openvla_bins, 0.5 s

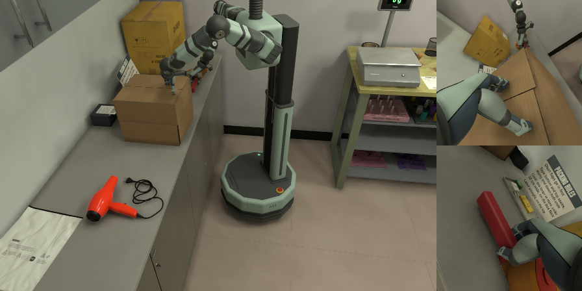R -146 -405 2159, 5 76 64, -98 17 -12, 15, tips 15 25 104, 18 55 105, 2 50 105, -10 47 101. L -228 -284 1642, 3 74 67, 24 65 -72, 81, tips 13 8 102, 18 -89 104, 3 -90 105, -10 -90 102. Base. Camera 1895, -4 -76 -64

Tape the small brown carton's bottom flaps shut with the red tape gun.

126 124 122 121 126 134 1 127 128 128 128 128 128 128 128 128 128 129 129 128 128 128 128 128 128 255 128 128 128 128 128 128 128 128 128 128 128 128 128 128 128
